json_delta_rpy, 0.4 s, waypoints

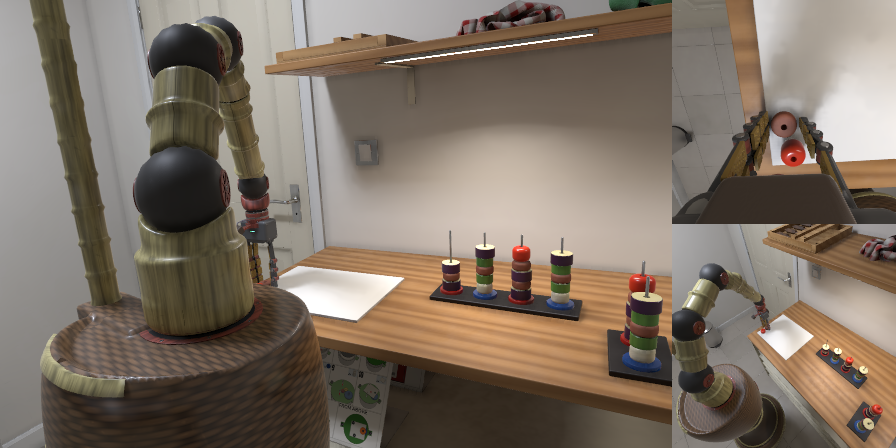R 487 407 35, 0 0 -100, 16 -99 0, 50. Base. Camera -320 -594 482, 73 65 -23, 65 -76 -8

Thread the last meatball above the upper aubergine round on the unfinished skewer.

{"arm": {"position": {"x": -0.3, "y": -0.4, "z": -2.1}, "rotation": {"roll": 0.1, "pitch": -0.1, "yaw": 0.0}, "grip": 0.32}}
